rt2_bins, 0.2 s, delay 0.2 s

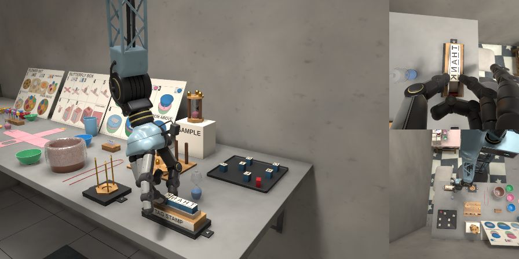R 490 -254 69, 1 -44 -90, -99 -16 6, 17, tips 0 -21 176, 30 91 178, 0 20 179, -30 -25 119. Base. Camera 88 -767 423, 67 69 -29, 71 -70 -1

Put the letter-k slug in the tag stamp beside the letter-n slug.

0 128 128 128 128 128 128 229 128 118 129 128 128 128 128 141 131 128 128 128 128 128 128
